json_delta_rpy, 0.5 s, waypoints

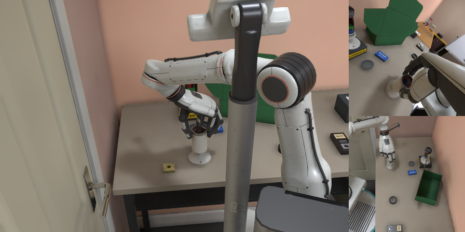R 328 373 117, 1 1 -100, 56 -83 0, 46, tips 19 31 176, 34 97 178, 9 99 178, -14 61 79, -31 60 72. Base. Camera -612 58 854, 76 33 -56, 36 -93 -5

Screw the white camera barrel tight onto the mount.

{"arm": {"position": {"x": -1.3, "y": -0.5, "z": 0.3}, "rotation": {"roll": -0.5, "pitch": 0.3, "yaw": -1.3}, "grip": 0.47, "thumb": {"thumb_x": 1.5, "thumb_y": -9.9, "thumb_z": 0.1}, "index": {"index_x": -0.7, "index_y": 12.6, "index_z": 0.1}, "middle": {"middle_x": 0.0, "middle_y": 11.1, "middle_z": 0.3}, "ring": {"ring_x": 0.0, "ring_y": -2.0, "ring_z": 4.0}, "little": {"little_x": 0.5, "little_y": -2.0, "little_z": 3.5}}, "base": {"forward": -0.2, "left": -0.2, "turn_left": 0.0}}
